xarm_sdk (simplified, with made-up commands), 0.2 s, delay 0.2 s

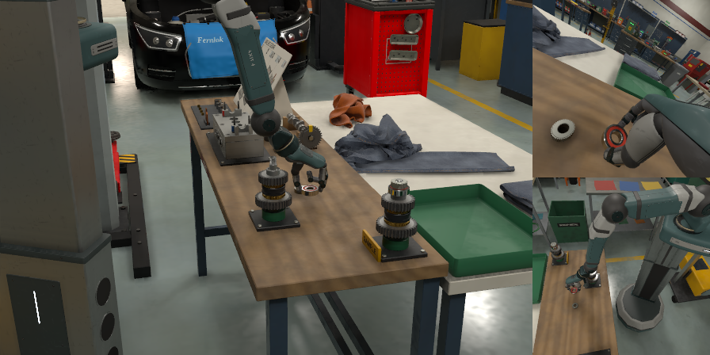R 368 -498 49, 20 5 -98, 24 -97 0, 25, tips 15 18 124, 15 73 126, 6 44 68. Base. Camera -1202 -833 698, 90 26 -36, 27 -96 -2
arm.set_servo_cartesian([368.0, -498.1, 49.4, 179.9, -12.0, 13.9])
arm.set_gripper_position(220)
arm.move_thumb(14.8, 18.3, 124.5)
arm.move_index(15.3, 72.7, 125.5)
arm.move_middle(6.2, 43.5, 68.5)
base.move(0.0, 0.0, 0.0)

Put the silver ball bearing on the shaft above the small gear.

arm.set_servo_cartesian([330.7, -480.4, 139.8, 180.2, -11.9, 11.4])
arm.set_gripper_position(90)
arm.move_thumb(16.3, 39.9, 120.2)
arm.move_index(17.7, 50.8, 120.2)
arm.move_middle(6.3, 43.6, 64.1)
